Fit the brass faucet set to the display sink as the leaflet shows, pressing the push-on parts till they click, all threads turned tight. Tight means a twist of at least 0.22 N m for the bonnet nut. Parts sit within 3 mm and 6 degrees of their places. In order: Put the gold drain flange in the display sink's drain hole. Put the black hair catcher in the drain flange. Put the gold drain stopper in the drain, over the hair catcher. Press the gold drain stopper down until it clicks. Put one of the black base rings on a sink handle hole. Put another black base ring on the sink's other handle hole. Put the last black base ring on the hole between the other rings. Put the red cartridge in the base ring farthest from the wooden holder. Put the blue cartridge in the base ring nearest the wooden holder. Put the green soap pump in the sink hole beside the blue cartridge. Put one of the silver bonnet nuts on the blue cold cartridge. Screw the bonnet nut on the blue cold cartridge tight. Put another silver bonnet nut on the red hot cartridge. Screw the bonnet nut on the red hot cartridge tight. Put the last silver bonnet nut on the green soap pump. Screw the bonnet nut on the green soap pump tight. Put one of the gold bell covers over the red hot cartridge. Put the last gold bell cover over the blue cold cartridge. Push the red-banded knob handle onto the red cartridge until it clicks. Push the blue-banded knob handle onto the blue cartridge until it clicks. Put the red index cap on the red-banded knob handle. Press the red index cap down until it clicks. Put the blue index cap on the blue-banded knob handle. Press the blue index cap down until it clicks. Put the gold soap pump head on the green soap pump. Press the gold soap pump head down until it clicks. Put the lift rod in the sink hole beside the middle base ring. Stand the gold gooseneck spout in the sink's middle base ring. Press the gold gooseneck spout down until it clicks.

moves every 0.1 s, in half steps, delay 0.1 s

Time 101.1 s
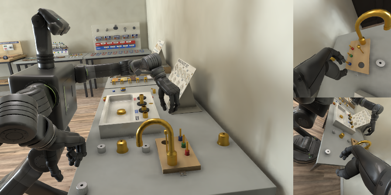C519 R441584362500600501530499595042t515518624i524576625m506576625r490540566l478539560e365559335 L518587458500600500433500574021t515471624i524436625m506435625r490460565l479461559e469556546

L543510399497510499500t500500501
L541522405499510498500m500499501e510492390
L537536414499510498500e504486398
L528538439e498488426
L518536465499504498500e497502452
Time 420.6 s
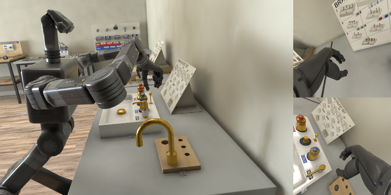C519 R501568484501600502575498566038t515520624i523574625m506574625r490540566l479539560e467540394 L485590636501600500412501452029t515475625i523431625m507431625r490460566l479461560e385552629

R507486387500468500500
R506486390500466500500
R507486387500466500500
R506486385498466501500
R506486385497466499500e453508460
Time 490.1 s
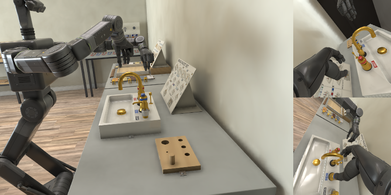C519 R465543518502600501532499595069t515505624i524589625m507589625r490541566l478539559e420524436 L495565583509594467475534591029t515475625i523431625m507431625r490460566l479461560e412530635

R476480431500538500500
R476482431498536501500
R478486430499536503500
R478490435499536503500
R482498446498532501500
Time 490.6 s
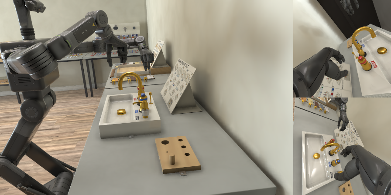C519 R460539500500600501561499579069t515504624i524589625m507589625r490541566l478539559e407521422 L495565583509594467475534591029t515475625i523431625m507431625r490460566l479461560e412530635

R485504460498522501500
R491510475500516500500
R494512489500510500500
R496510497500506500500
R497504499
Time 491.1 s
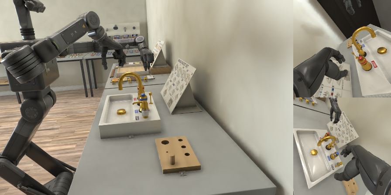C519 R457541492500600500574500568069t515504624i524589625m507589625r490541566l478539559e399522415 L495565583509594467475534591029t515475625i523431625m507431625r490460566l479461560e412530635

R497500499500502500500
hold
hold
hold
hold
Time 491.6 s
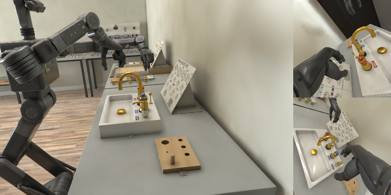C519 R457542492500600500575500567069t515504624i524589625m507589625r490541566l478539559e399522415 L495565583509594467475534591029t515475625i523431625m507431625r490460566l479461560e412530635

hold
hold
hold
hold
hold
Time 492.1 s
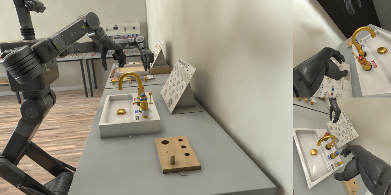C519 R457542492500600500575500567069t515504624i524589625m507589625r490541566l478539559e399522415 L495565583509594467475534591029t515475625i523431625m507431625r490460566l479461560e412530635

done
